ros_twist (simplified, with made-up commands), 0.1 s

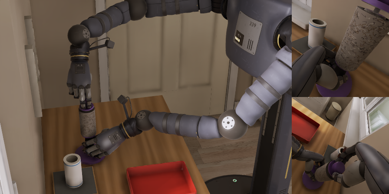R 658 -120 227, 0 0 -100, 36 93 0, 25, tips 15 27 124, 24 66 125, 6 67 125, -10 43 56, -22 42 51. L 661 -123 54, 45 -69 -56, -84 -54 -1, 20, tips 15 -29 124, 22 -62 125, 3 -67 125, -12 -64 121, -27 -61 109. Base. Camera 1058 1142 1067, -37 -76 -53, -90 44 0

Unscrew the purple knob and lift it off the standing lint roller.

right_twist: {linear: {x: 0.001, y: -0.003, z: -0.008}, angular: {x: -0.05, y: 0.02, z: 1.46}}
right_gripper: {position: 0.009}
right_thumb: {thumb_x: 0.000, thumb_y: 0.001, thumb_z: -0.010}
right_index: {index_x: 0.000, index_y: 0.000, index_z: 0.000}
right_middle: {middle_x: 0.000, middle_y: 0.000, middle_z: 0.000}
right_ring: {ring_x: 0.000, ring_y: 0.000, ring_z: 0.000}
right_little: {little_x: 0.000, little_y: 0.000, little_z: 0.000}
left_twist: {linear: {x: 0.000, y: 0.000, z: 0.000}, angular: {x: 0.00, y: 0.00, z: 0.00}}
left_gripper: {position: 0.006}
left_thumb: {thumb_x: 0.000, thumb_y: 0.000, thumb_z: 0.000}
left_index: {index_x: 0.000, index_y: 0.000, index_z: 0.000}
left_middle: {middle_x: 0.000, middle_y: 0.000, middle_z: 0.000}
left_ring: {ring_x: 0.000, ring_y: 0.000, ring_z: 0.000}
left_little: {little_x: 0.000, little_y: 0.000, little_z: 0.000}
cmd_vel: {linear: {x: 0.000, y: 0.000}, angular: {z: 0.00}}
